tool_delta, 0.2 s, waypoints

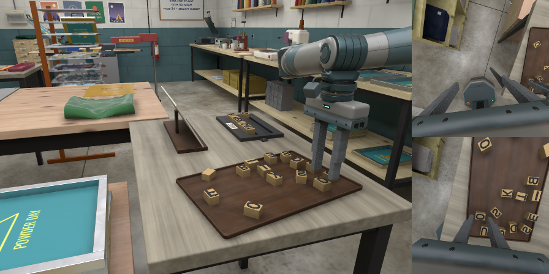R 272 309 603, 0 100 0, -42 0 91, 41. L 364 142 316, 0 100 0, -64 0 77, 128. Base. Camera 361, 0 35 94, 100 1 0

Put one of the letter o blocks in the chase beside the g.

R500499510500500500500 L500500500 B500500500
